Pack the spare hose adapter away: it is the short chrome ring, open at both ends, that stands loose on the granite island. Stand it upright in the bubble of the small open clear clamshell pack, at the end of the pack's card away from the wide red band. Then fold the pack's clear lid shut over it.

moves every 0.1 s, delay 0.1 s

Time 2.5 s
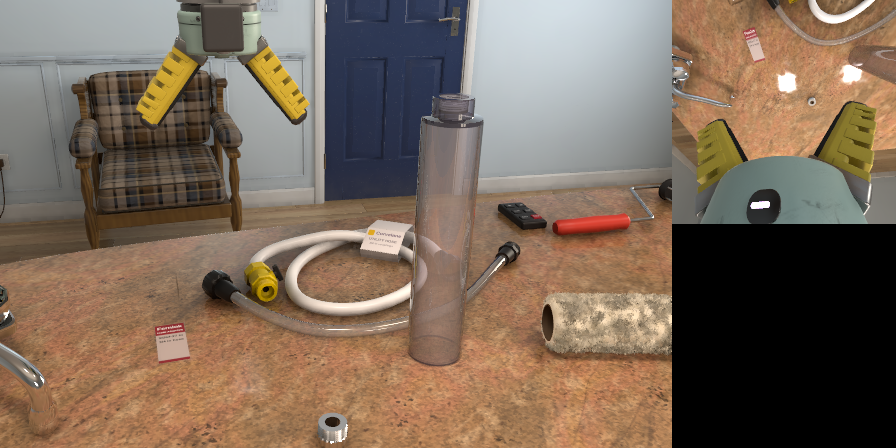C522 R477535397500600500598499520087e511478418

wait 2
R498499501500501500500
R494498501500503501500
R490497501501505502500
R487496501501507503500
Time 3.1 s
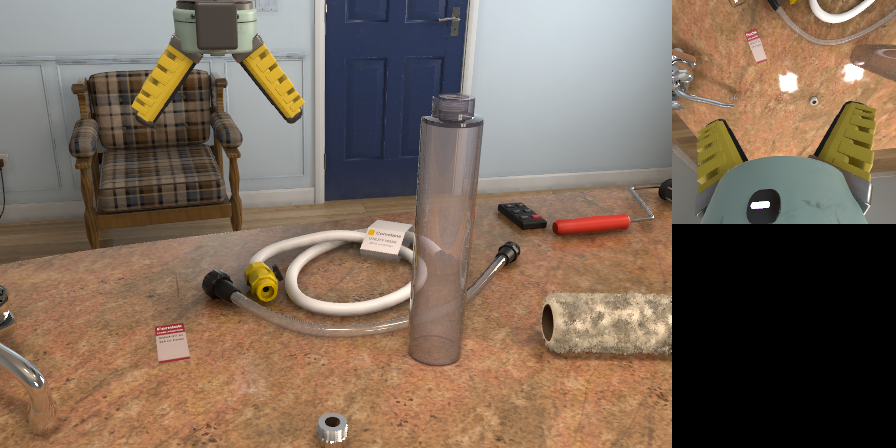C522 R476535397500600501598500517087e510478418

R483494502501508504500
R480492502501510505500
R478491502502512505500
R477491503502514505500
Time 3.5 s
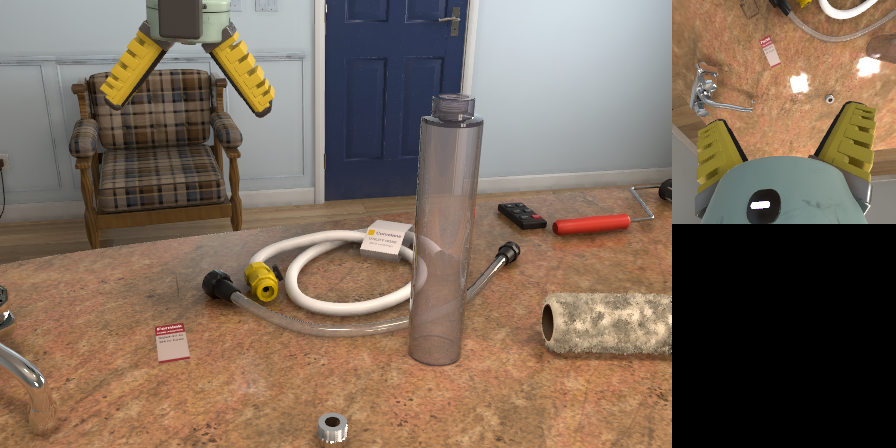C522 R468532398494600503600506504087e508476415

R477490504501515505500
R477488503501516505500
R479489505501517505500
R481488502501518505500
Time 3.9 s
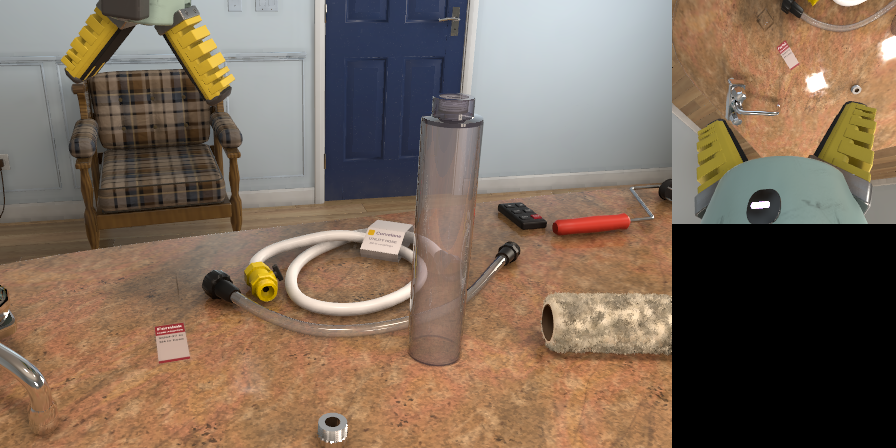C522 R459528399488599507598513482087e503472410

R484490503501519504500
R486490501501518503500
R491492501501518502500
R497494498501518501500
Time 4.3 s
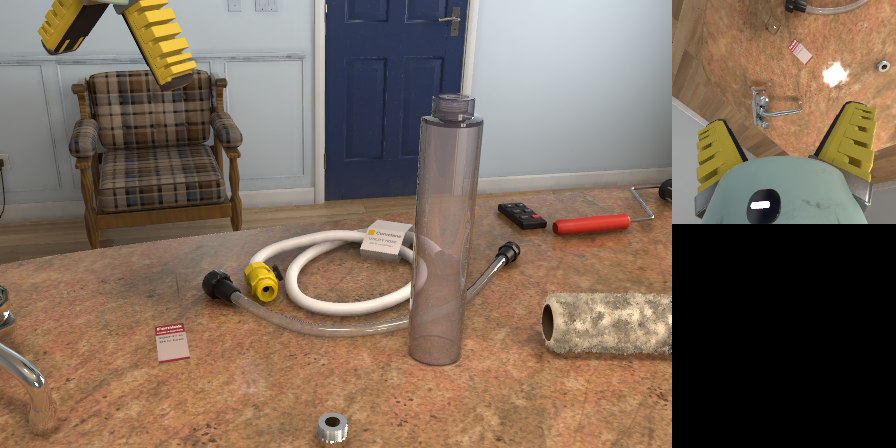C522 R452523401486598512589518457087e500467402

R501496497501518500500e496487479
R506498494501517498500e497485476
R511500491501516497500e498486476
R515502489501514496500e500487478
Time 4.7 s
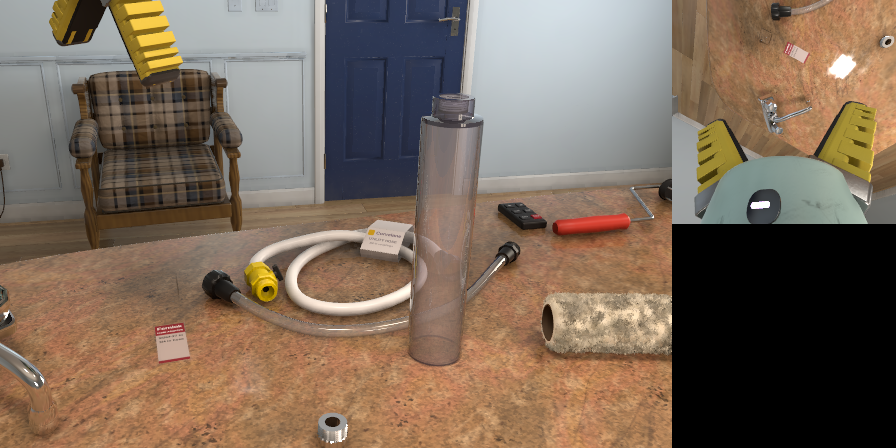C522 R453522399490598516575518436087e498461394

R520503487501513494500e502486479
R524504484502511493500e503487478
R527504482502509493500e504489478
R531505482502507493500e507489479
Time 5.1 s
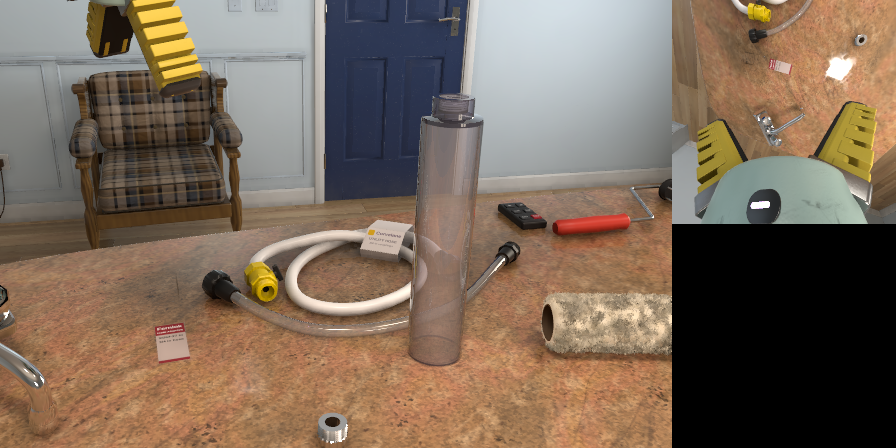C522 R462524393502598519564513424087e498456385

R533505481502506492500e507487481
R535505480502504491500e506489480
R534503479502502492500e509491482
R534502480502501492500e510491483
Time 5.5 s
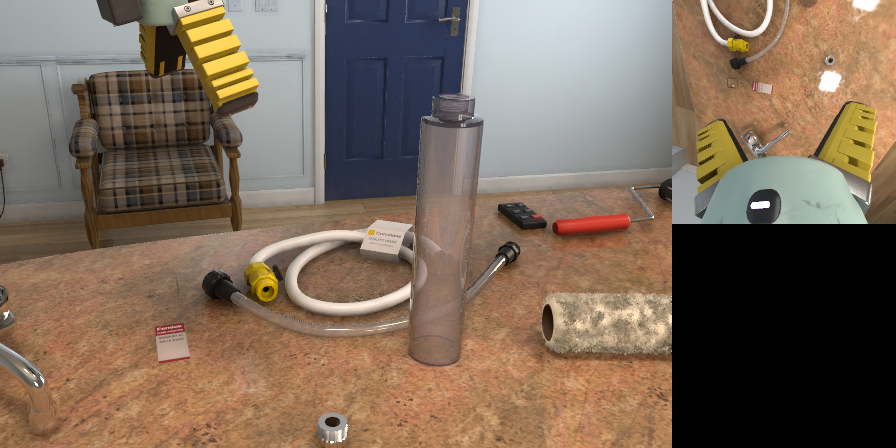C522 R476526385514597521559509420087e501451376

R533501481501500492500e508491486
R533501483501499492500e509493487
R530500484501499494500e509494488
R528500487502498494500e507494489
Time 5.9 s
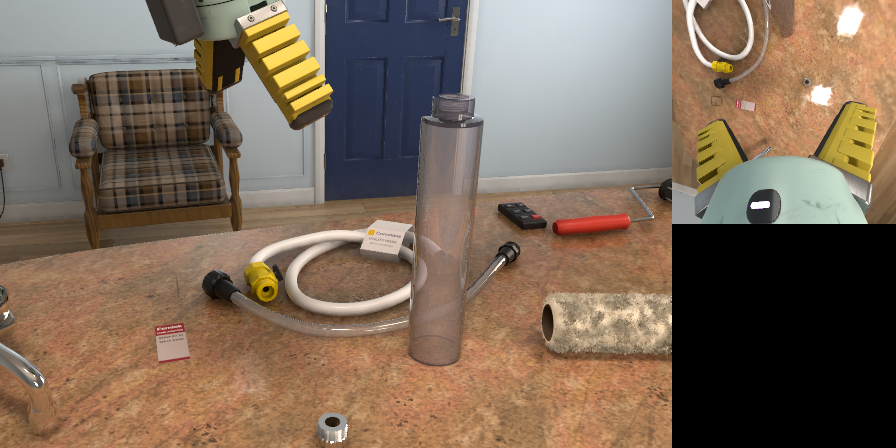C522 R490526377524594522560504420087e505447370

R524500488501498495500e506494491
R520498488500498496500e506495492
R517499492500498497500e505495495
R512499495501498498500
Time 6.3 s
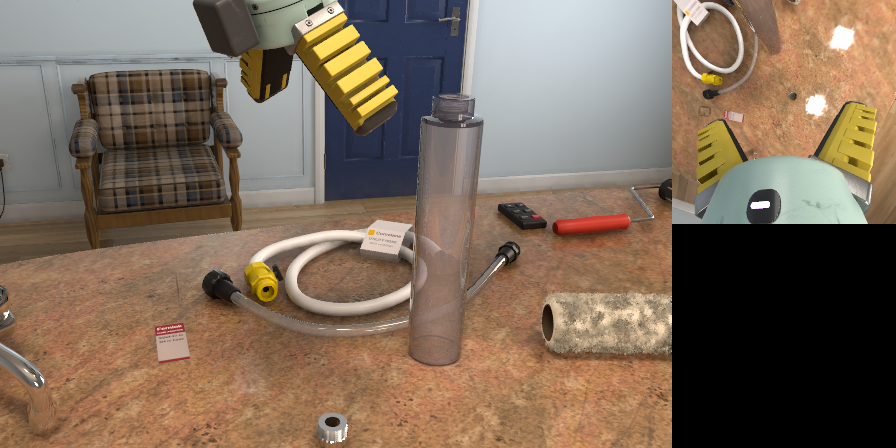C522 R500526372529592525562501422087e509445366

R507499496500499498500
R504499498
hold
hold
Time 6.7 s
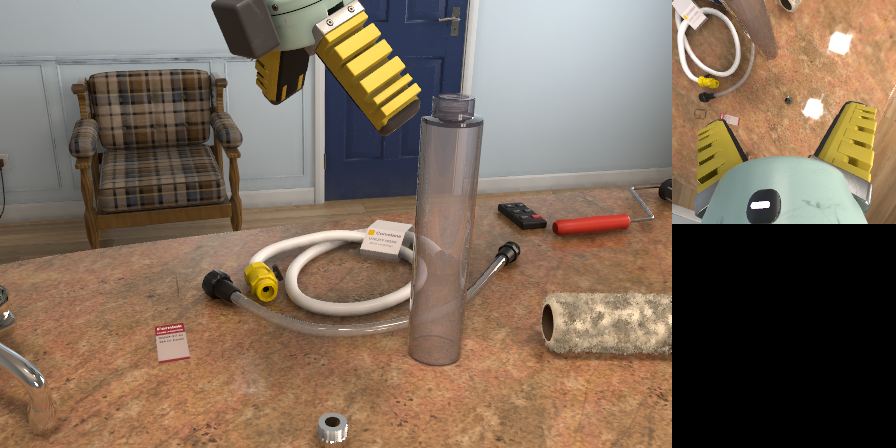C522 R502526370531592525563500423087e510444365

hold
R500502500
R500505500e501505500
R500509500e500509500
R500514500e500514500
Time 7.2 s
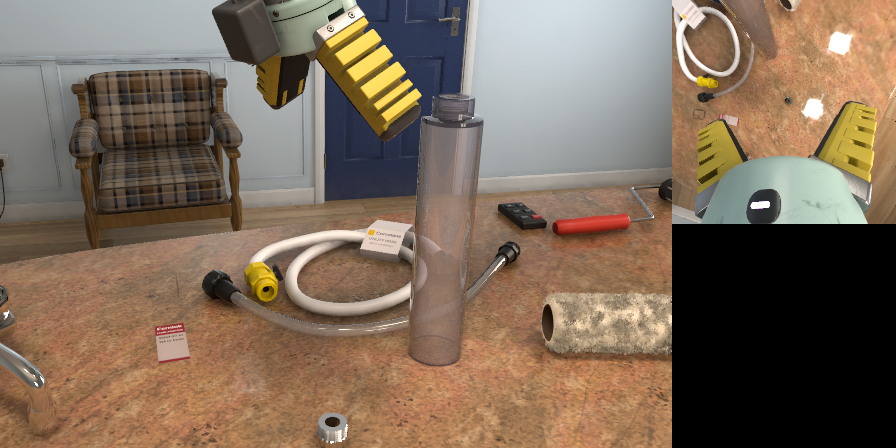C522 R502527370531592525563500423087e510445364

R500519500e500518500
R500523501e500523500
R500525500e499525499
R500522500e498521500
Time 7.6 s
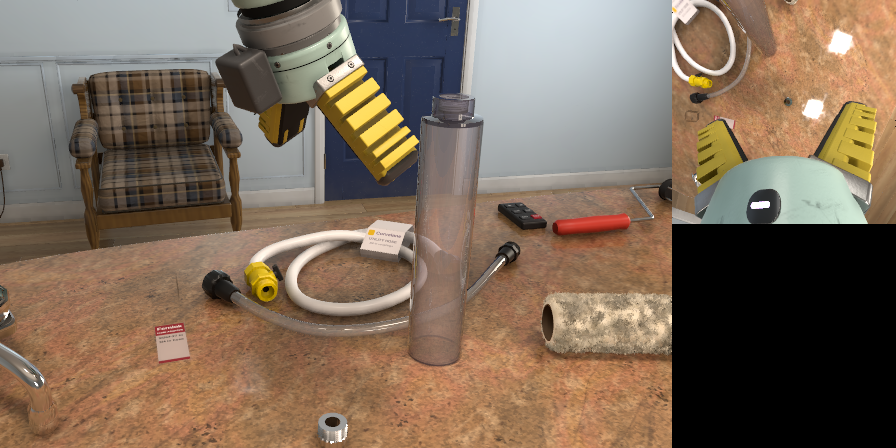C522 R502536370531592525563500423087e510453364

R500521500e499520500
R500519500e500519500
R500517500e501518500
R500518500e500519500
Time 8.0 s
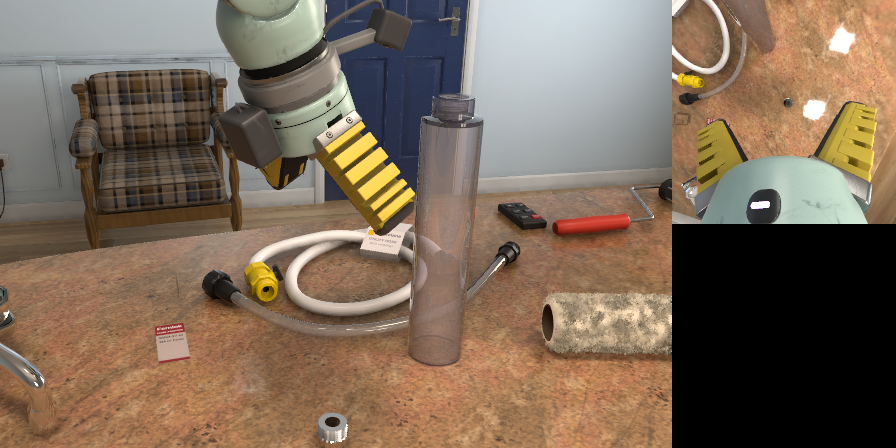C522 R502544370531592525563500423087e509462364

R500519500e500519500
R500519500e500519500
R500519500e500519500
R500519500e500519500
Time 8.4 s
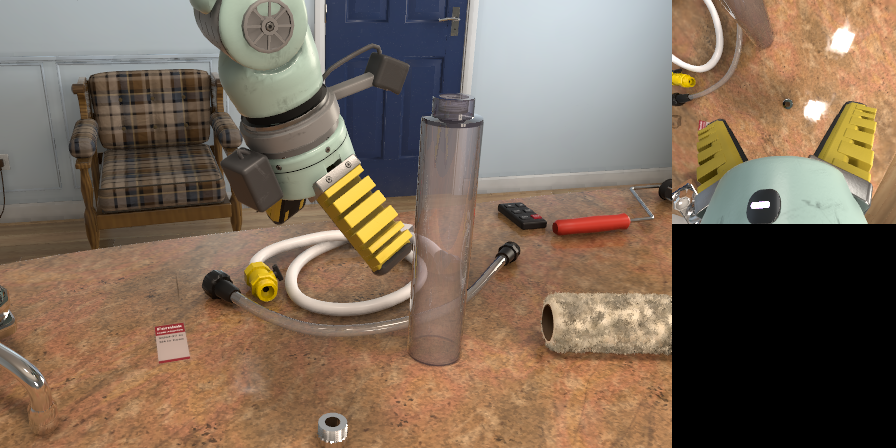C522 R502552371531592525563500423087e509469364

R500519500e500519500
R500518500e500518500
R500518500e500518500
R500518500e500518500
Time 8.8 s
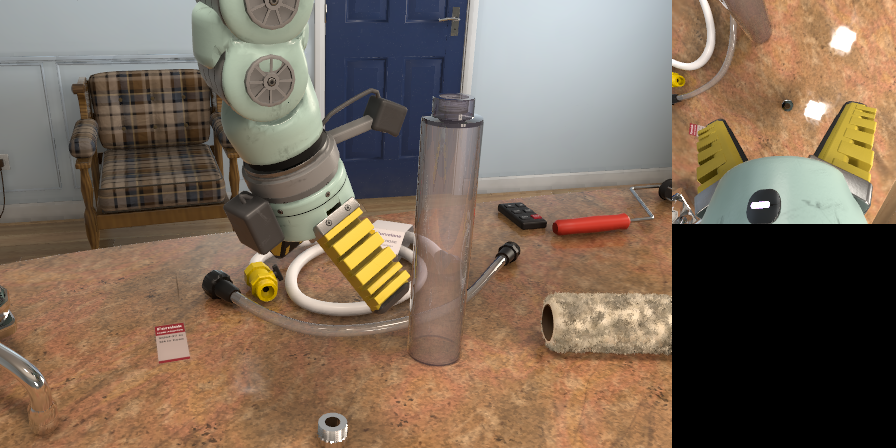C522 R502560370531592525563500423087e509477364

R500517500e500517500
R500517500e500517500
R500517500e500517500
R500516501e500516501
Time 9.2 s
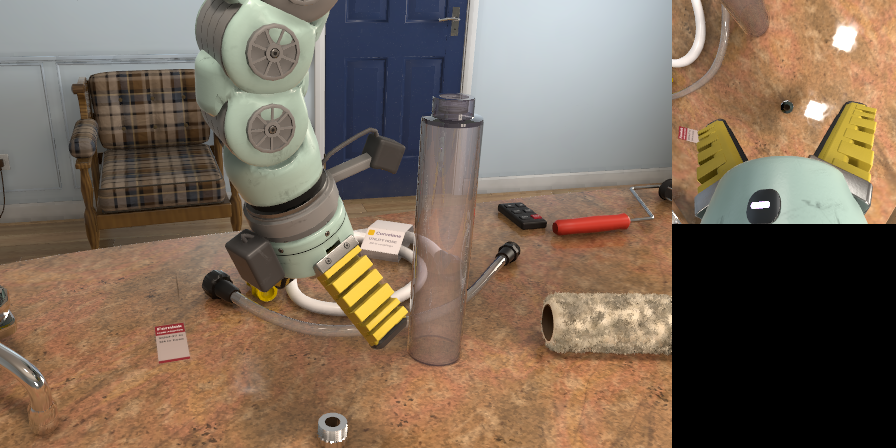C522 R502568370531592525563500423087e509485364

R500518500e500518500
R500517500e500517500
R500517500e500517500
R500518499e500518500
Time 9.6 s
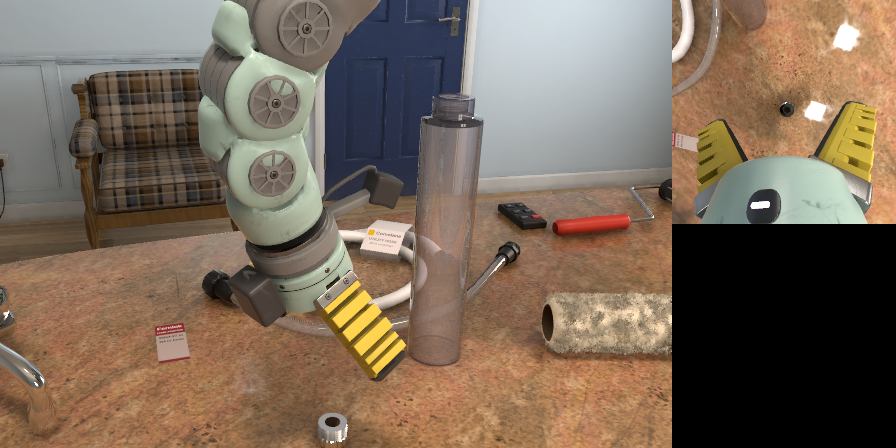C522 R502575371531592525563500423087e509492364

R501520500e500520500
R500520500e500520500
R500518500e500518500
R500514500e500514501
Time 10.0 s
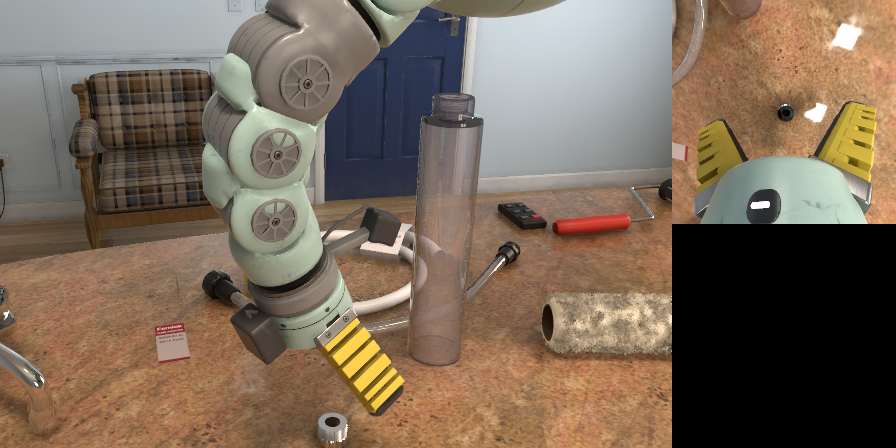C522 R502583370531592525563500423087e509500364

R500509500e501510501
hold
hold
hold
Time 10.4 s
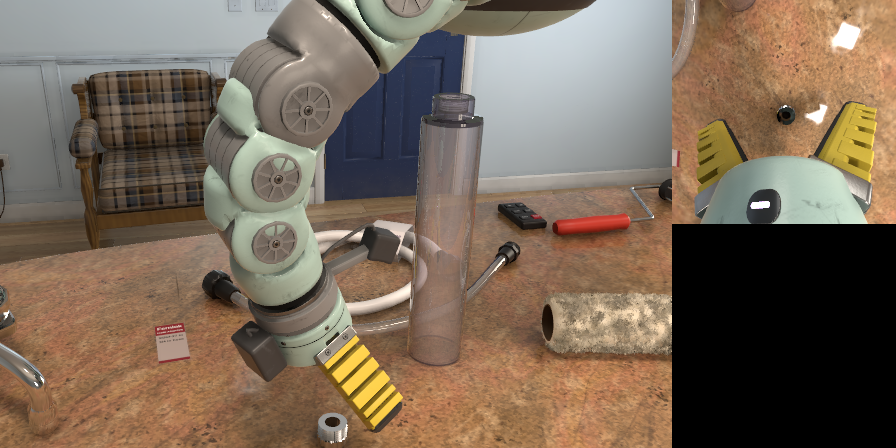C522 R502586371531592525563500423087e510504365

hold
hold
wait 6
R498515499500500500460
R496529498500500500460
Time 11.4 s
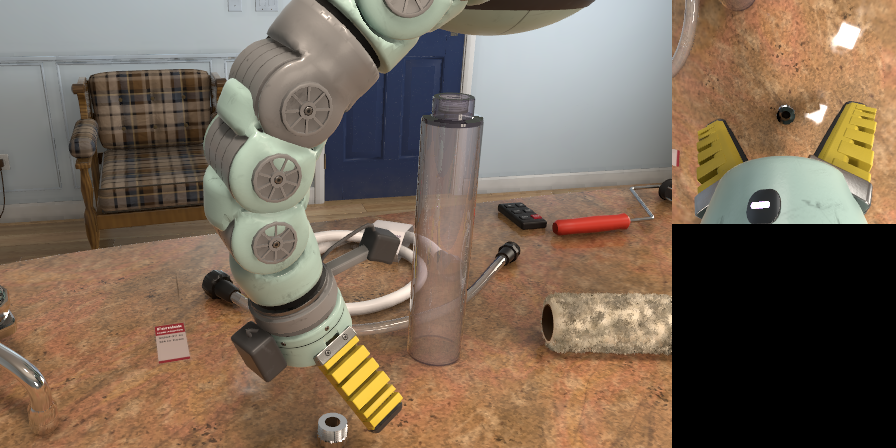C522 R502586370531592525563500423087e510504365

R498528500501500500460
R500517499
R500507499
R500503500499500500465
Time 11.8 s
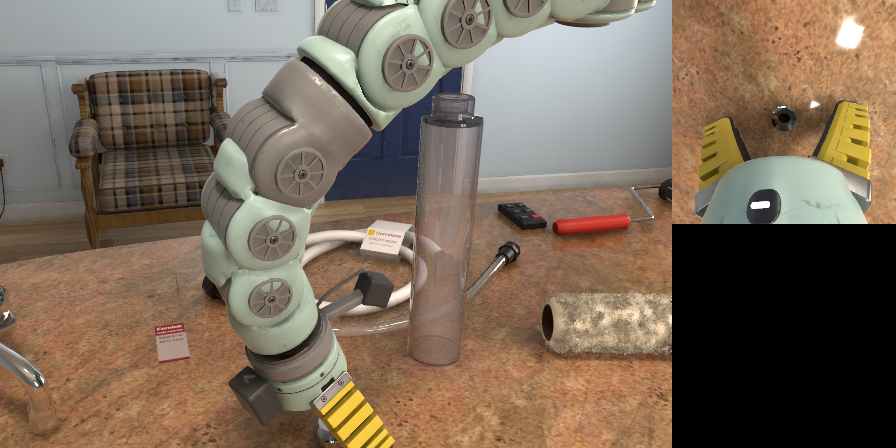C522 R501596370531592526563500423078e508514363

hold
hold
hold
hold
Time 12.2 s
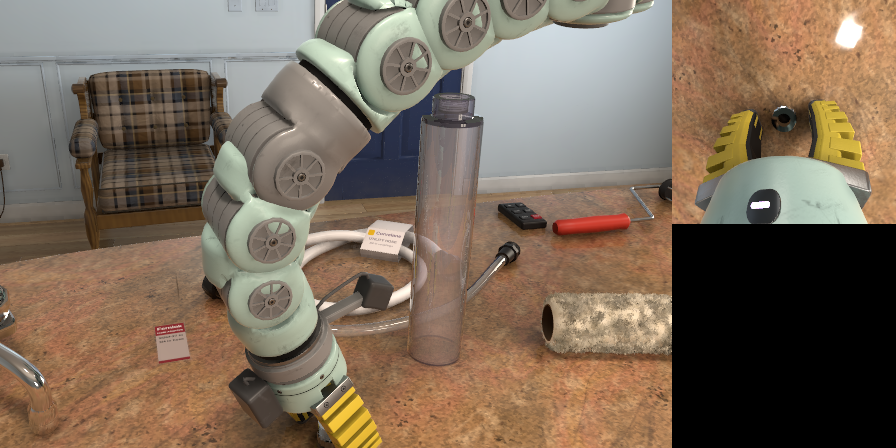C522 R501596370531592525563500423048e508514363

hold
hold
R500500500500500500465
hold
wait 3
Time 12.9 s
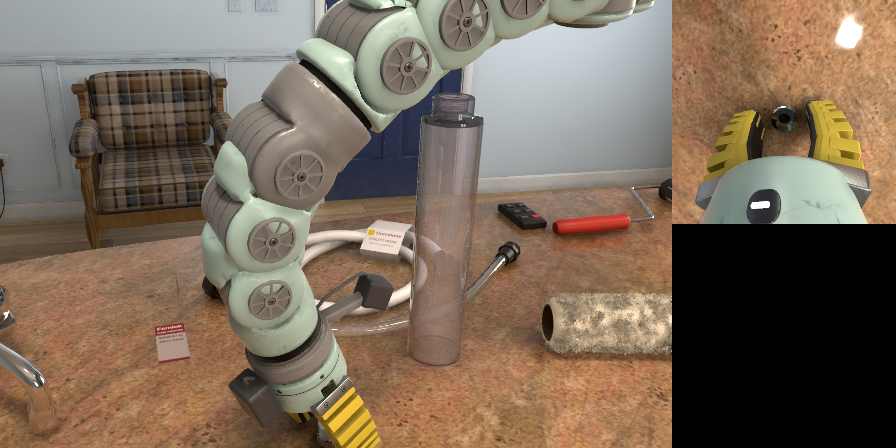C522 R501596370531592525563500423043e508514363

hold
hold
hold
hold
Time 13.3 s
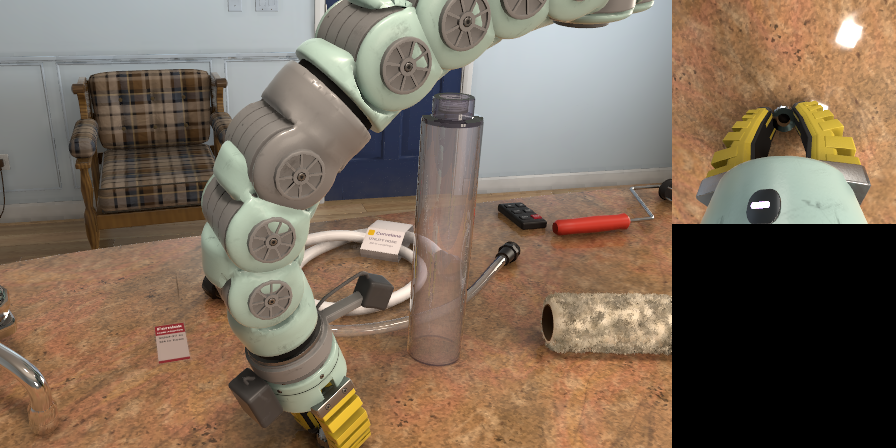C522 R501596370531592525563500423020e508514363

hold
R499495501500496500500
R498485502500489500494
R489475504500480500500
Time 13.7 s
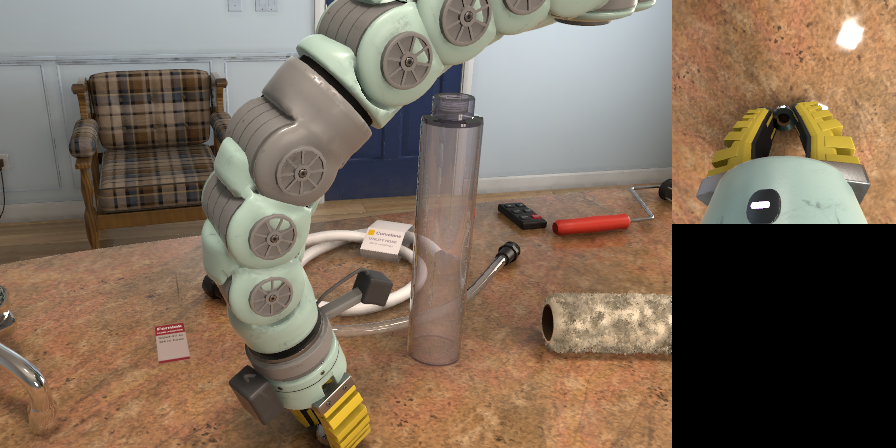C522 R501595370530592526567500425020e508513363

R476470508501471501500
R463473514501466501500
R456482519501464500500
R452491524501463500500
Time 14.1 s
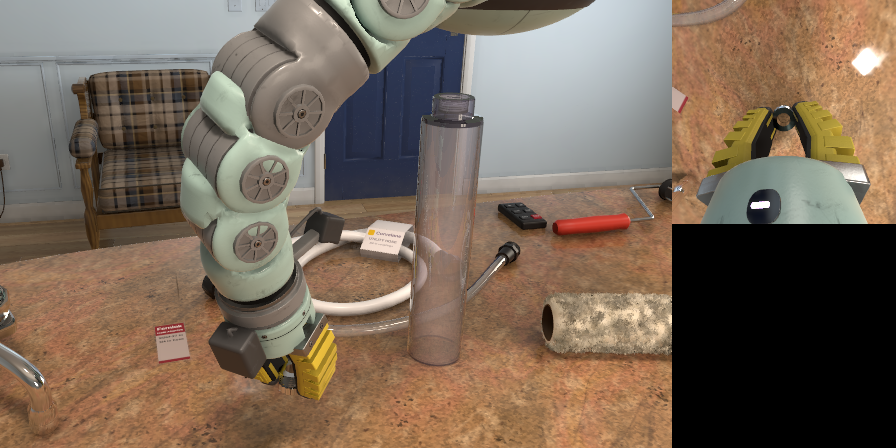C522 R490584374516592536591500459020e508504363

R454496528501463501500
R457499531500463501500
R460501535500464501500
R466502534500468501500
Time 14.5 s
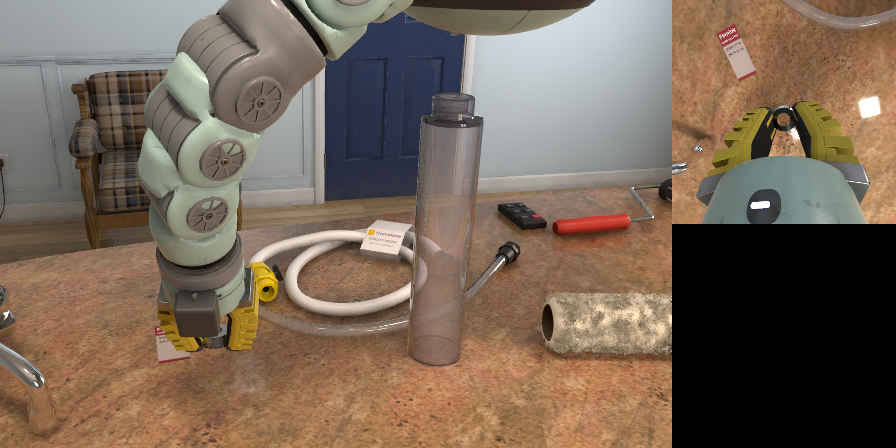C522 R472582386496592540599499511020e502503369

R475504530500476501500
R482504523500485501500
R488503515
R493501507
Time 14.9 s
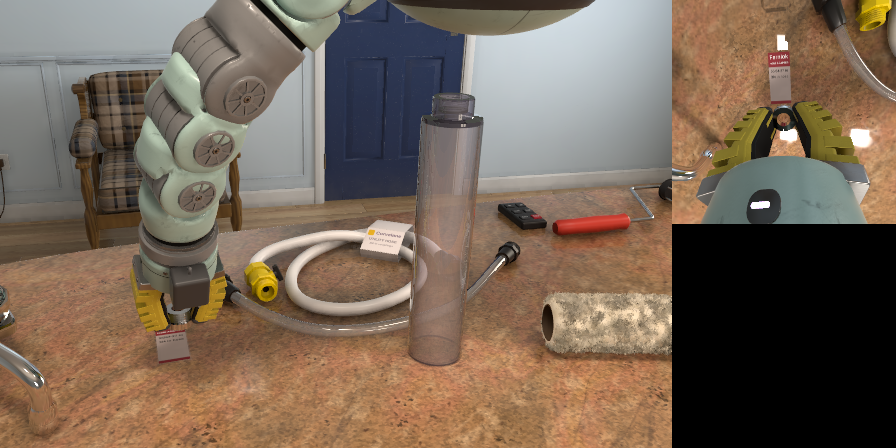C522 R462583398484592537591500540020e497503379

R497501502
hold
R500500500
hold
R498506504
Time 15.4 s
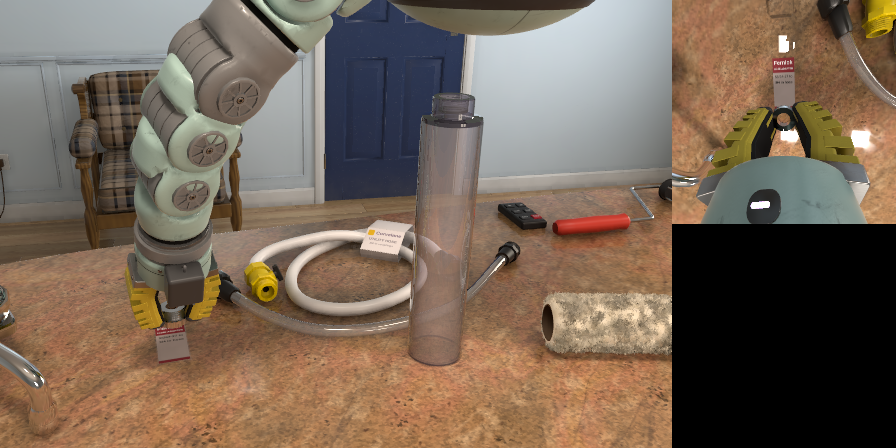C522 R461584399484592537592500540020e495503380

R494517511
R493524514
R496523509
R500518502
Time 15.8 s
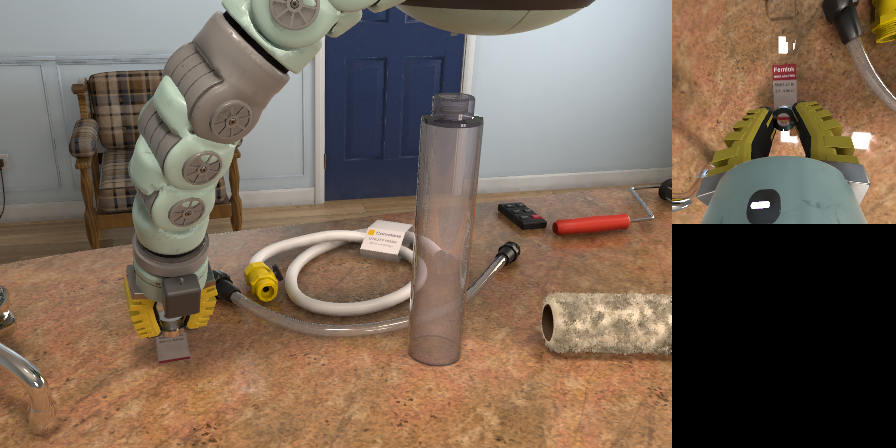C522 R459590403484591537592500540020e493509382

R501511499
R500505500
hold
hold
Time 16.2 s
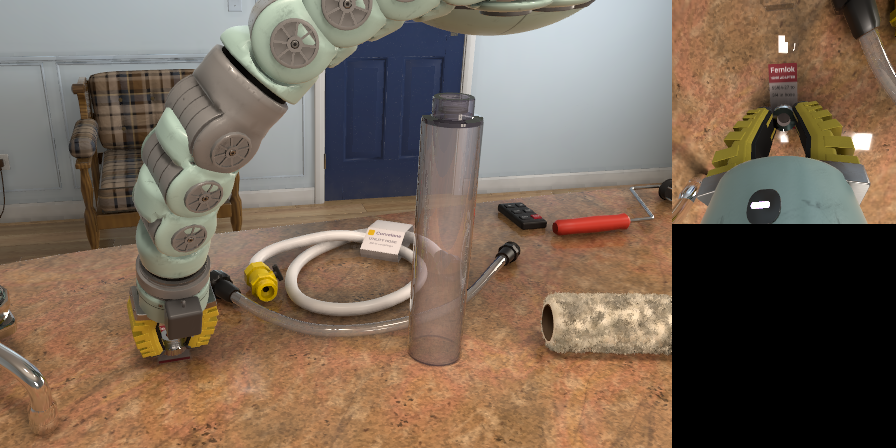C522 R459595403484592537592500540020e492514383

hold
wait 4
R501502499
R501504499
R500504500
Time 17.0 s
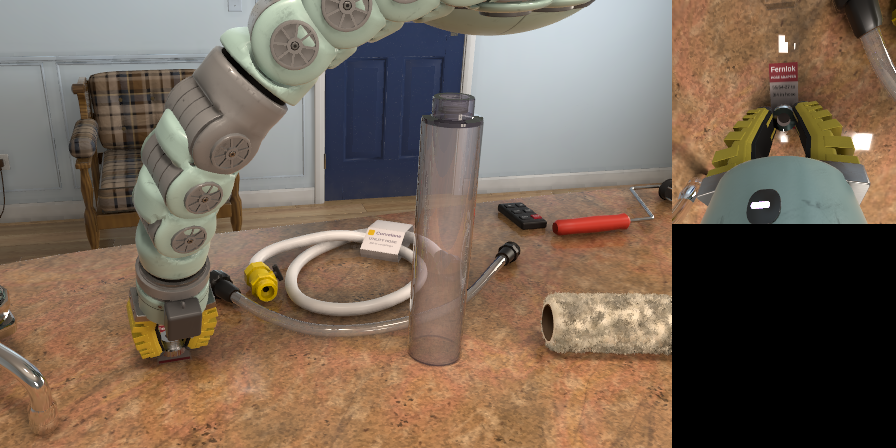C522 R459596403484592537592500540020e492514383

hold
hold
hold
hold
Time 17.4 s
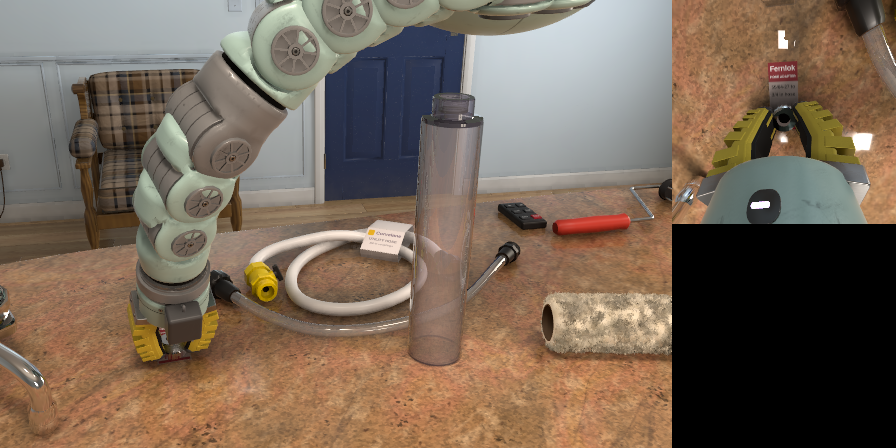C522 R459596403484592537592500540020e492515383

R500500500500500500519
hold
hold
hold
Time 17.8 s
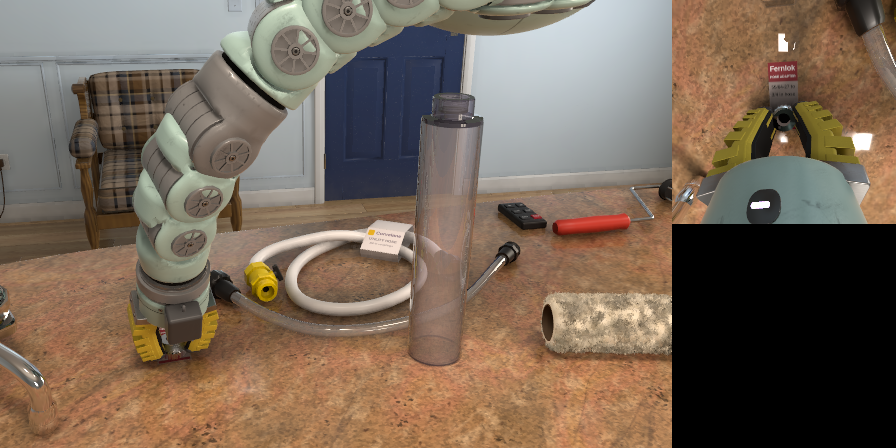C522 R459596403484592537592500540020e492515383

hold
hold
hold
hold
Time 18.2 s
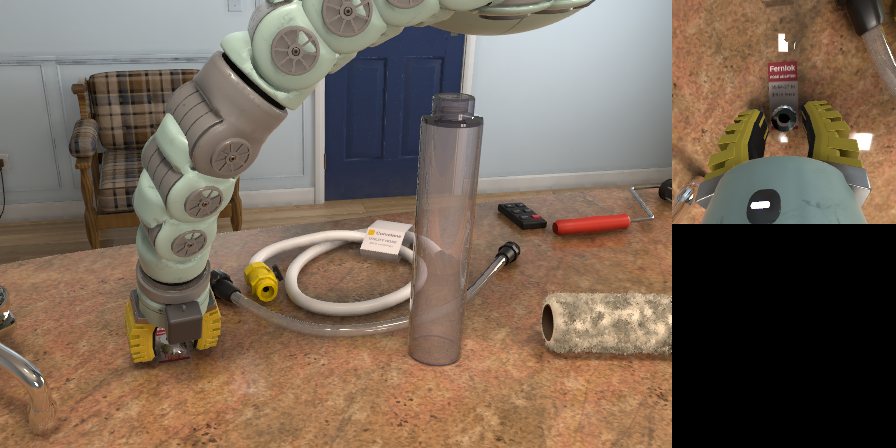C522 R459596403484592537592500540038e492515383

R500493500
R499480501
R500477500
R501488499
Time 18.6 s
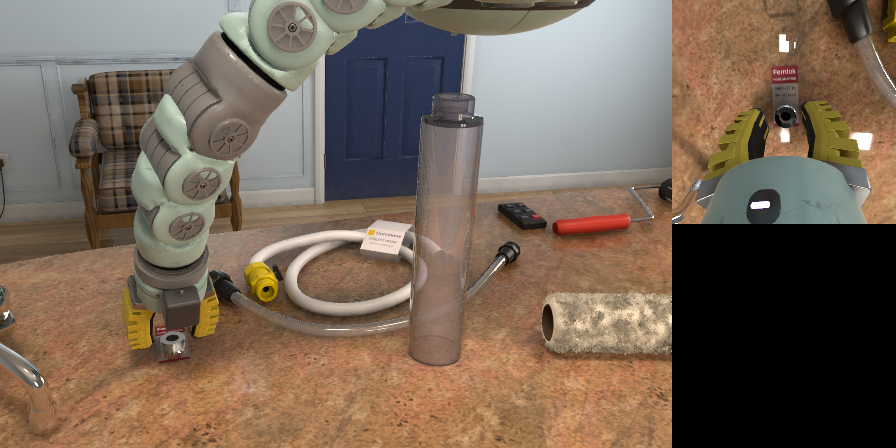C522 R458591403484592537592500540038e492511383

R501498500
hold
hold
R495495513494500500462
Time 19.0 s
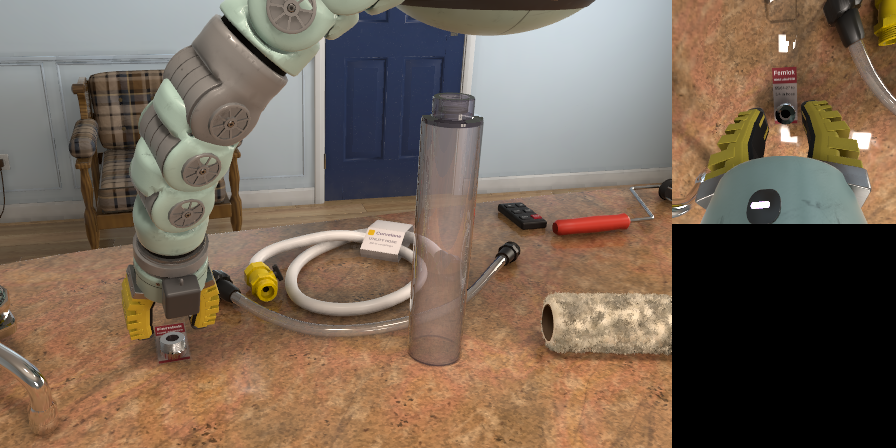C522 R459589403484592537592500540038e493508383

R490490528489501499500e489484538
R484489542485502499500e486483554
R483490546484502499500e483487560
R482493551485502500500e485491561
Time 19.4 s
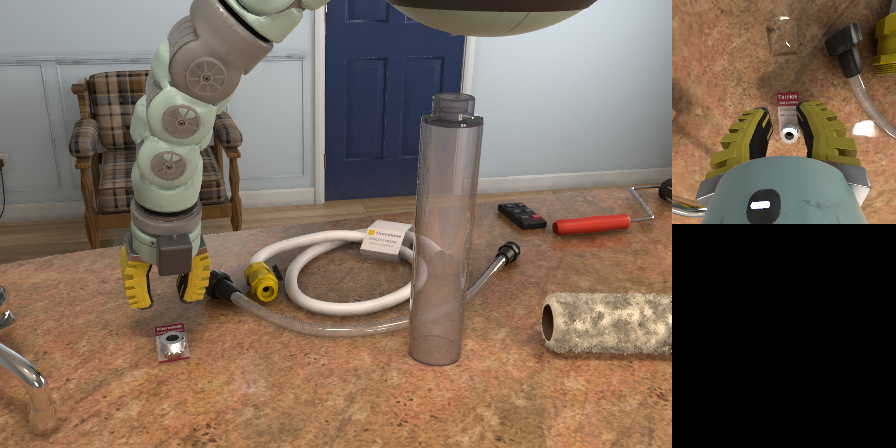C522 R454586415485597522592506538025e489503396

R483495551486502501500e488499558
R484500549488502501500e490508553
R484504546490502501500e493517547
R489512535491501500500
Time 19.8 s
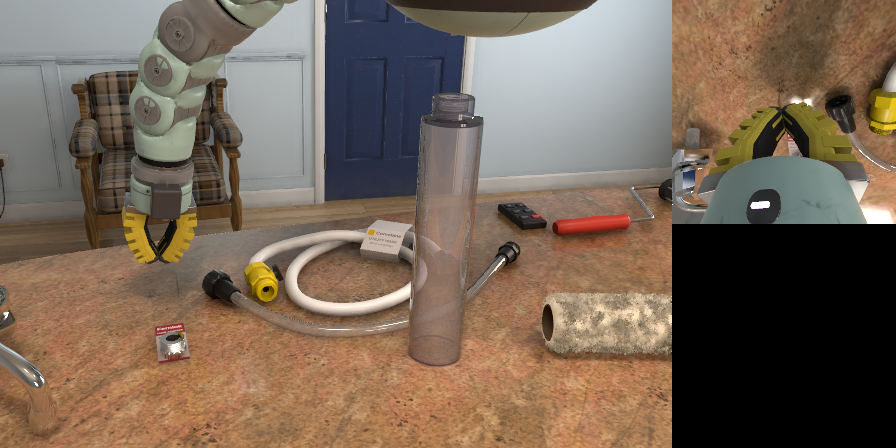C522 R448585436485599504594513533000e483503420

R492521523493501501500e503536529
R497525510495501501500e506537519
R499522501e508531508
R501514494e507518498
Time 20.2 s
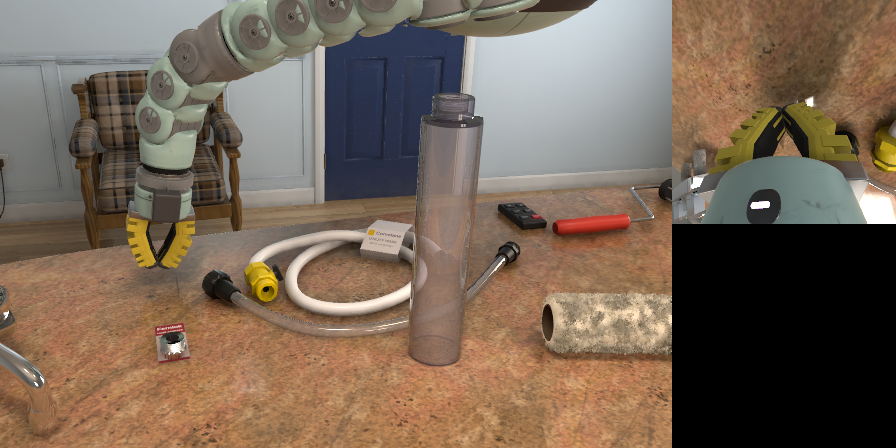C522 R445593444485599495594516530000e484516433

R502507492e501504494
R501499494
R501495496
R501491497
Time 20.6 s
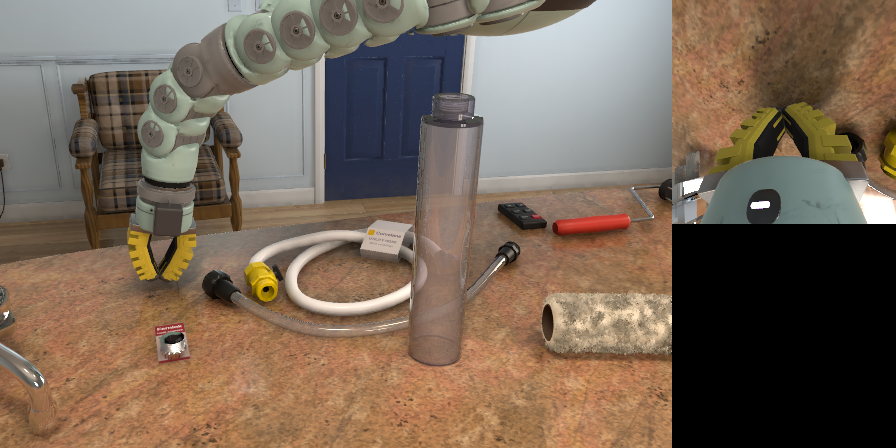C522 R446595442484599495594517530000e485520432

R501488496
R502487495
R502487493
R502488494
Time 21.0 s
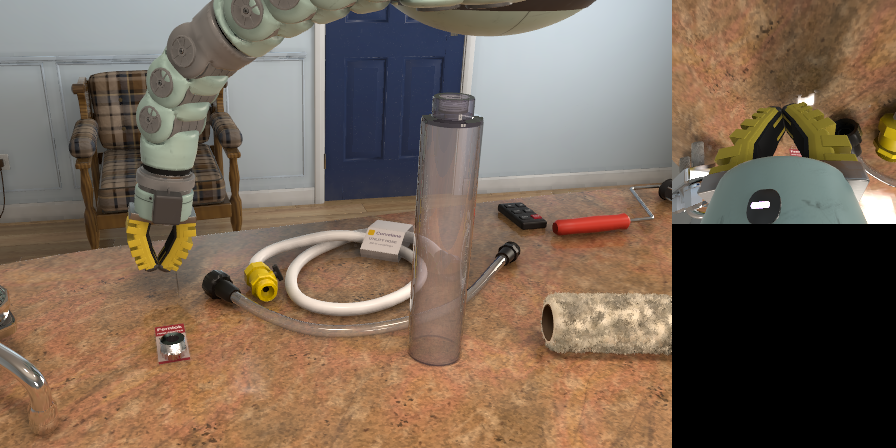C522 R446590440484599495594517530000e483511430

R503489492
R503489492
R503490492e502489492
R502493494
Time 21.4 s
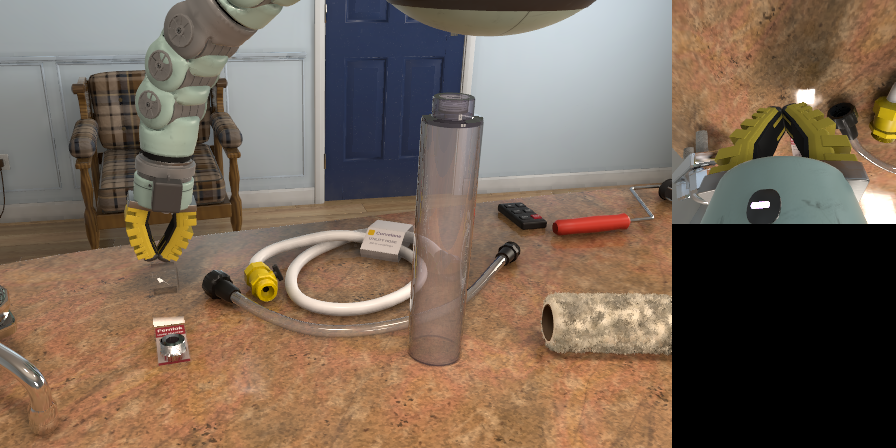C522 R447585436484599495594517530000e482504429

hold
R499499500
hold
hold
R498502505
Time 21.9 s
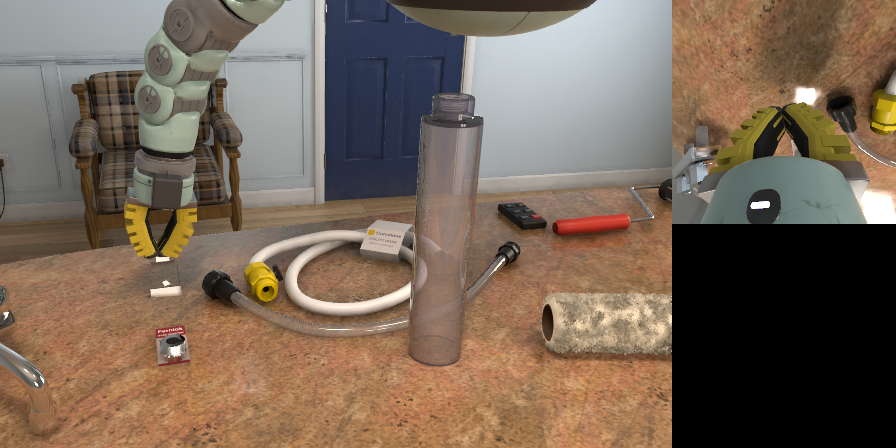C522 R448584435484599495594516530000e483502427

R496505513
R496510514
R499516506
R500513497
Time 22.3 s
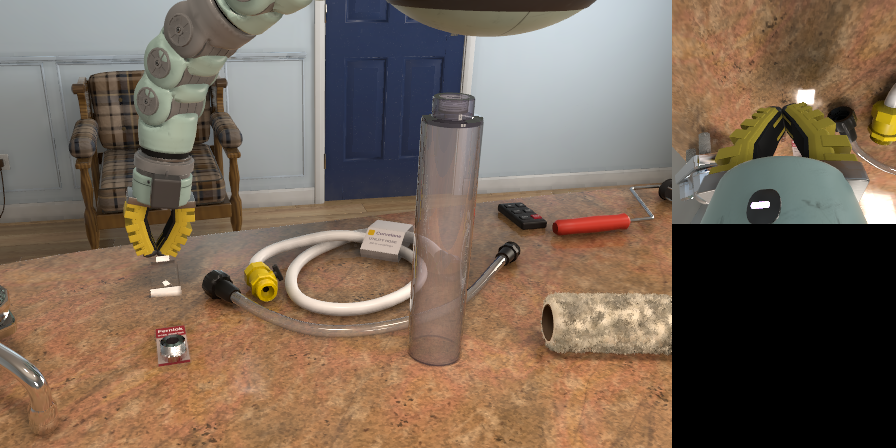C522 R446586439484599495594516530000e483507429

R503506494
R502497492
R502492491
R504490490
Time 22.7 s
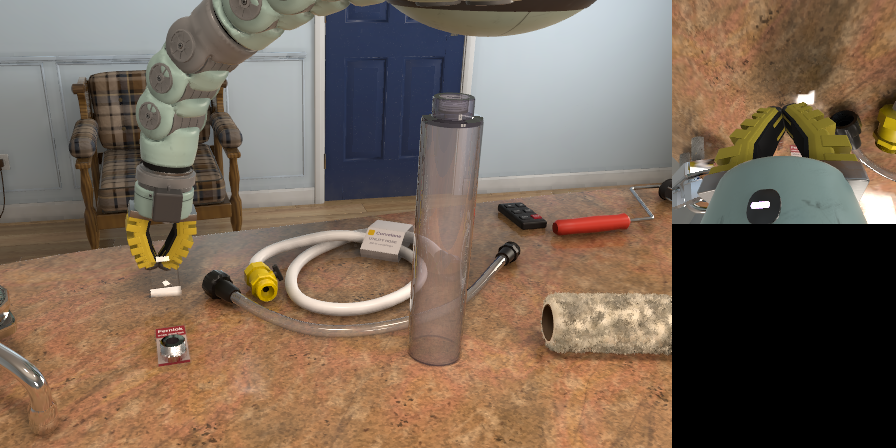C522 R447589438484599495594517530000e483509428

R504488489
R505489486
R505489485e504489488
R506491483e507496483
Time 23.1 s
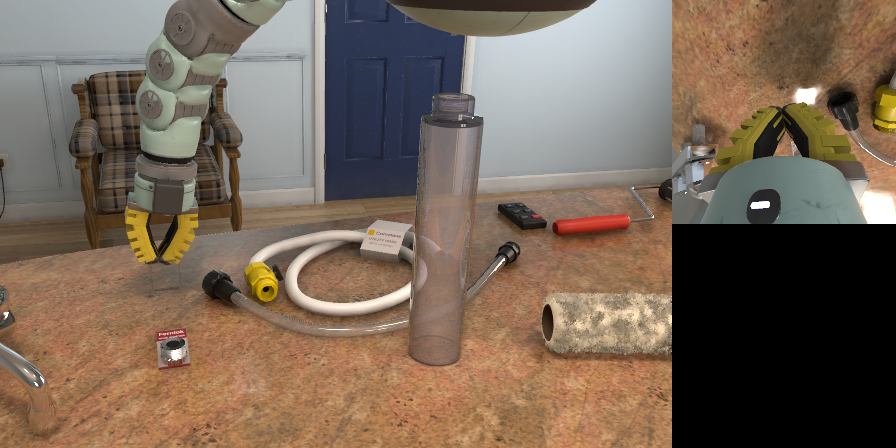C522 R448584433484599495594517530000e483501425

R506493483e508495483
R506494482e506495485
R506494480e506493486
R508497479
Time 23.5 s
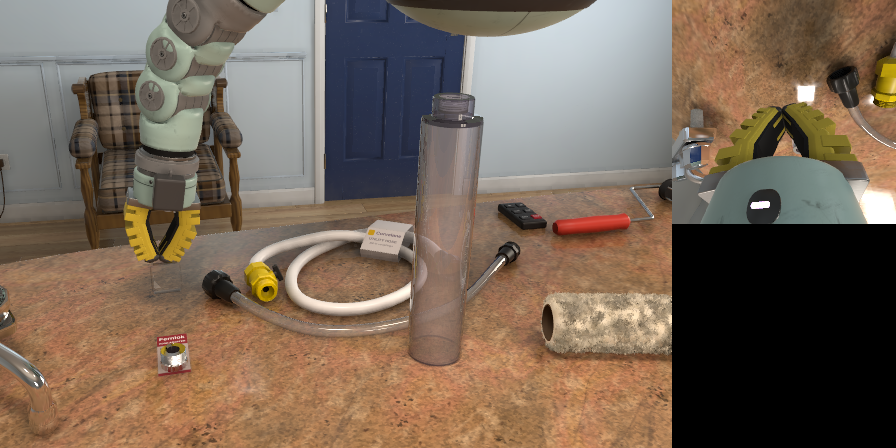C522 R451581426484599495594517530000e486499419

R508501478
R507504478
R506506479
R506508481500500500500
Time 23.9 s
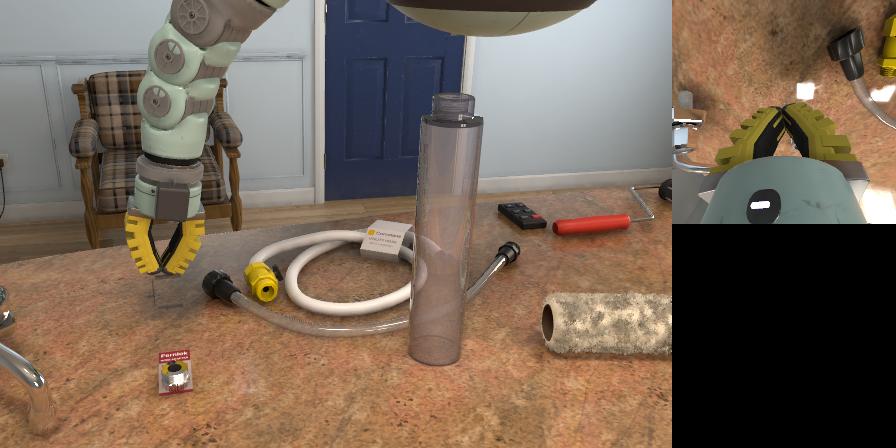C522 R454581417484599495594516530000e489498412

R505511483
R505511485
R505511489
R503508493
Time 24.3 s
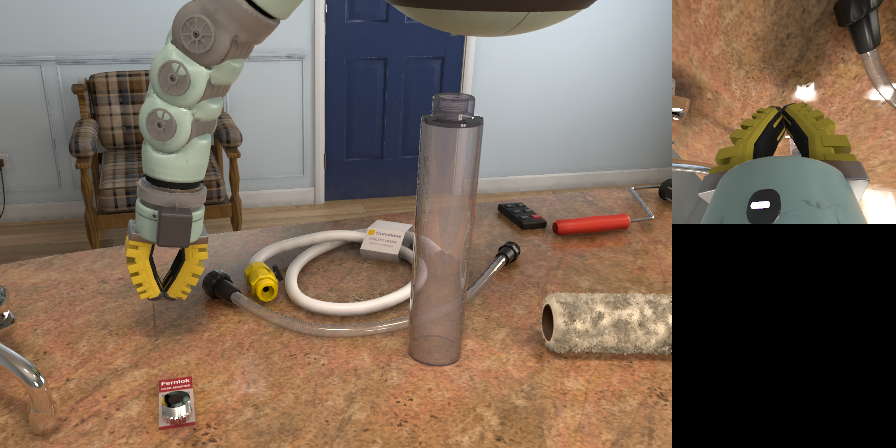C522 R456585409484599496594516530000e489500407

R501504498
R500501500
hold
hold
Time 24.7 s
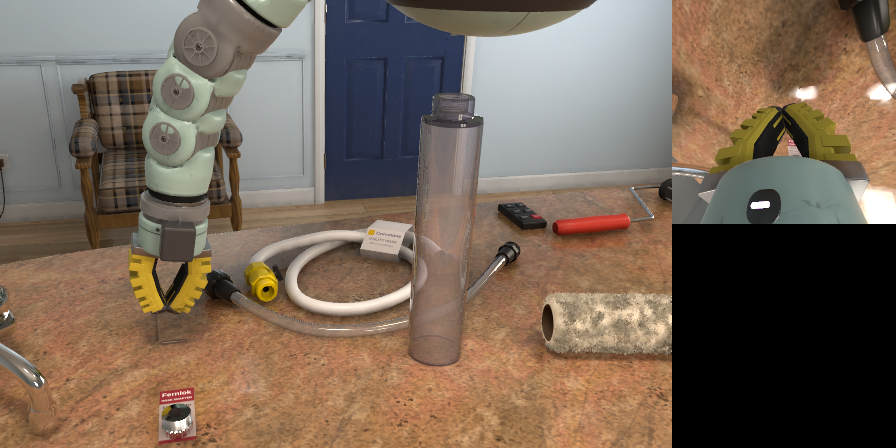C522 R457587408484599495594516530000e489501406

R499499501500500500540e501501499
R499493504500500500540e503497501
R498486506500500500540
R494478501500500498540
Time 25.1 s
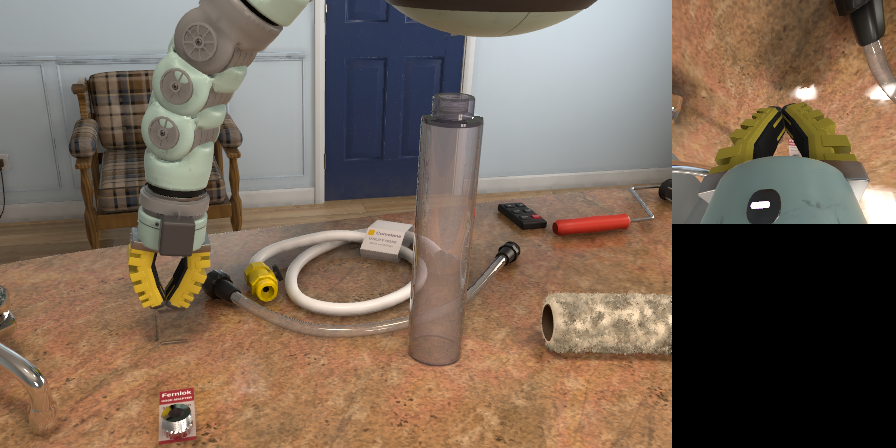C522 R456585409484599495594517530000e490501406

R492475491501501496540
R496479474501503496536
R505489458501503495500
R511498451502503495500
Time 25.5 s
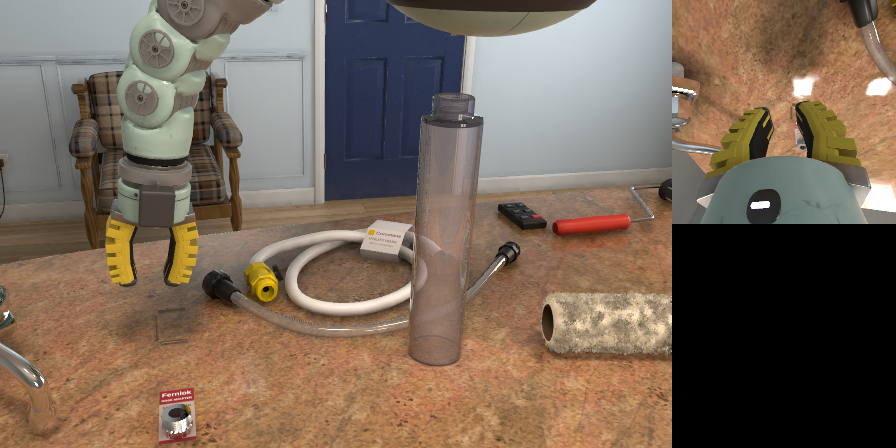C522 R455576402489599496595512528032e490496402

R513504451502503495500
R517511452501503494500
R519515456501503494500
R517517465501502496500
